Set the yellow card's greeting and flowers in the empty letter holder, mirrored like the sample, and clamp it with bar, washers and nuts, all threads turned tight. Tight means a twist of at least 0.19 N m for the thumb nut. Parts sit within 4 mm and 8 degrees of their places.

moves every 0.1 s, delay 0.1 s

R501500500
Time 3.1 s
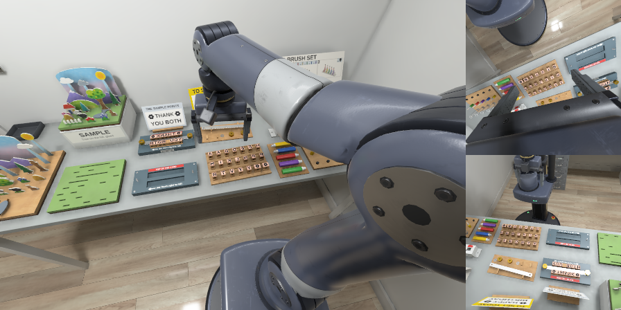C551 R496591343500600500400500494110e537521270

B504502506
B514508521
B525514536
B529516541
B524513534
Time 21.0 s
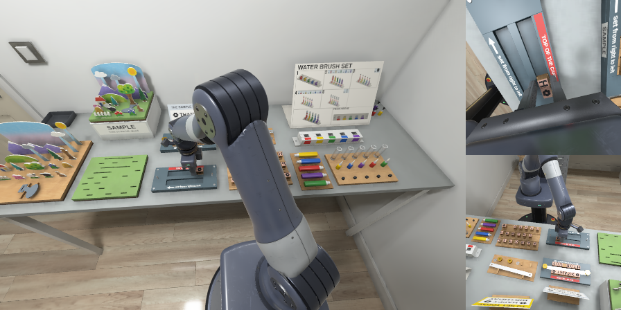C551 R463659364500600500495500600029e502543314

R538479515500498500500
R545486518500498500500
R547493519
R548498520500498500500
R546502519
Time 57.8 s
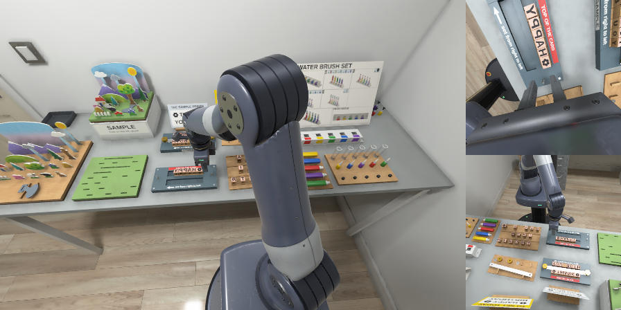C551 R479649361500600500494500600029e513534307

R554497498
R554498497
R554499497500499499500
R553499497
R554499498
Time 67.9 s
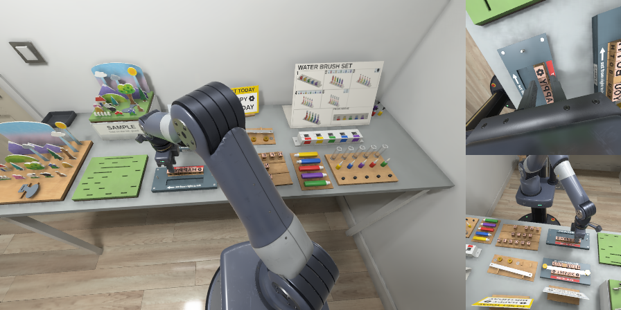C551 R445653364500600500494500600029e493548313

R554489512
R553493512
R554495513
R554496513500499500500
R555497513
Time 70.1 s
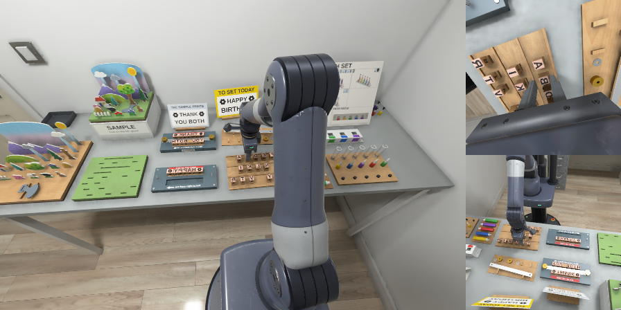C551 R519659382500600500492500600029e529540322

R501507499
R501504499
hold
hold
R500500500501499500471
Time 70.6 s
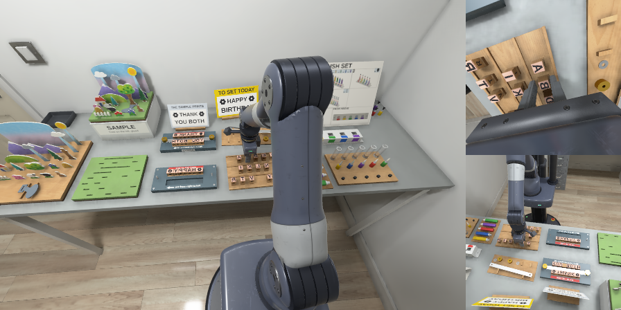C551 R519663382500600500492500600029e528542324

hold
R501499499500500500500
R501499499
hold
hold
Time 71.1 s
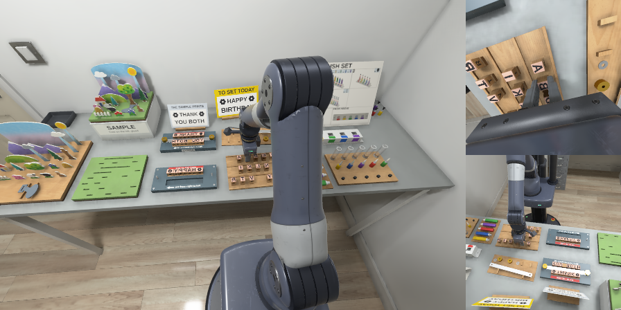C551 R519663382500600500491500600019e528542324

R501488499
R500476498
R494468495
R485466491
R473473484
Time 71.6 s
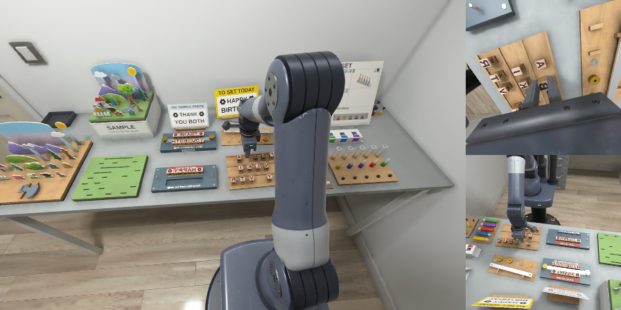C551 R517653381500600500491500600019e528538319

R463484477500501500500
R457491474
R456494474
R457497475499501501500
R457499475
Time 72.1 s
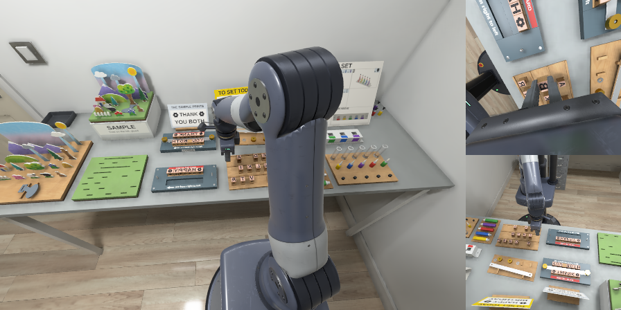C551 R495646369501600501492500600019e522533309

R457502475
R458504475500501501500
R460508476
R466513480
R479518487
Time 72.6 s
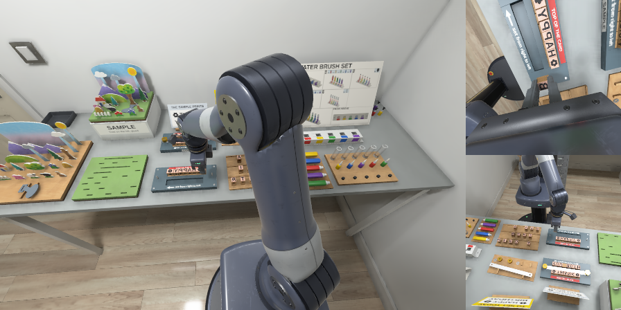C551 R472649356500600500494500600019e512533304

R492520494
R500517498500501500500
R502513500
R502507500
hold
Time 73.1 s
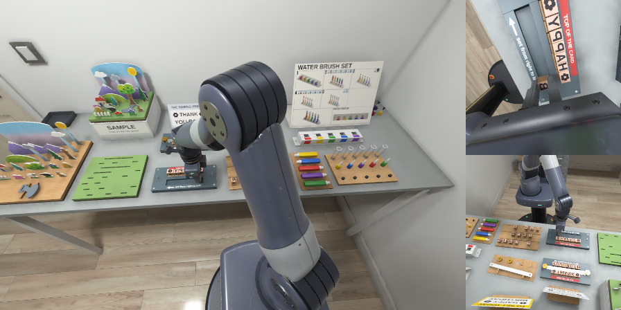C551 R468658354500600500495500600019e506537307

hold
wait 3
R502500500
R504502501
R505503502500499500500
R503503501
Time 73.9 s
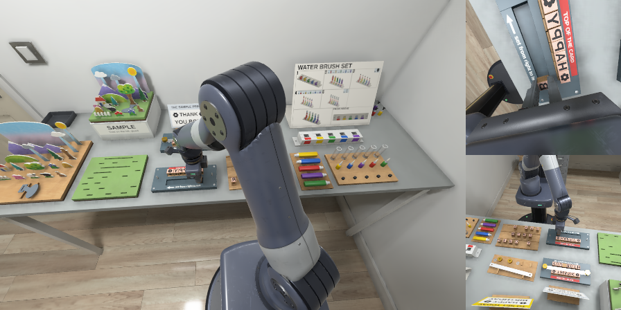C551 R469659354500600500494500600019e505538308

R502503500
R502504499
R502505500
R502504500
R502503500
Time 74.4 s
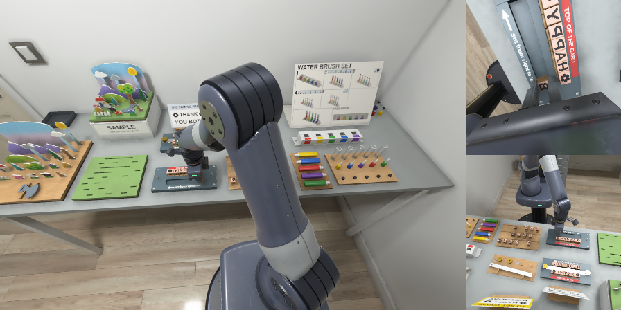C551 R470661354501600500494500600019e505539309

hold
hold
R501500499500500501510
hold
R501500499500500500500
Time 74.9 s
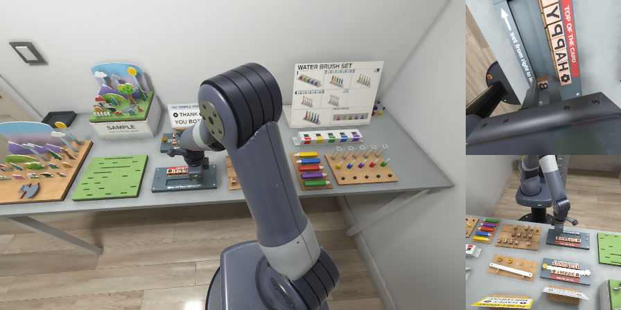C551 R470662354500600500494500600024e505539310

R501499500
R501498500
R502488500
R505477501
R519473506
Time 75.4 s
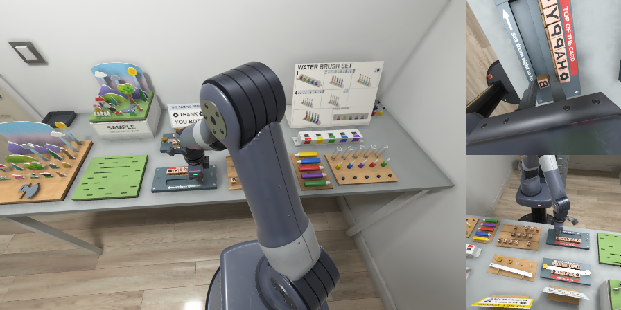C551 R471659354500600500494500600029e506538309

R536477511500499500500
R547484514
R550490515500499500500
R551495516
R550500516500499499500
